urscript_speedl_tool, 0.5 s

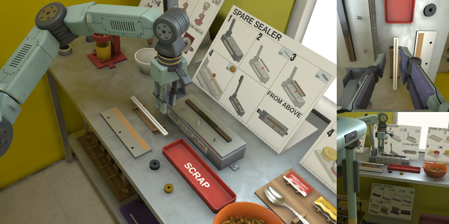R 27 664 740, 0 100 0, -82 0 -57, 26. Camera 1574, 3 69 73, 100 -5 0

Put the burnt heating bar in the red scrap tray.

speedl(in_tool([0.115, -0.167, 0.012, 0.00, 0.00, 0.00]), a=5)
rq_move(199)
